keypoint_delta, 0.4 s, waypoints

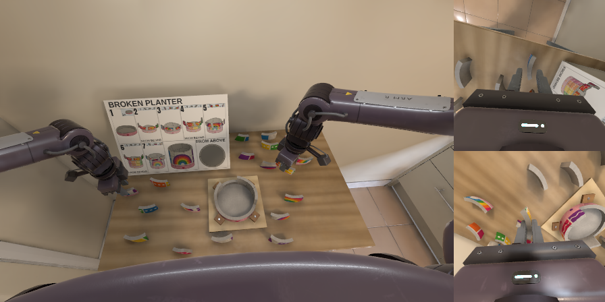R 202 584 337, -2 100 1, -66 -1 -75, 10. L -366 638 279, -1 100 0, -24 0 97, 30. Base. Camera 702, 0 82 57, 100 0 0

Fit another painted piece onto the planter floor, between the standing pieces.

R415499505504501479503501525 L500500500 B500500500
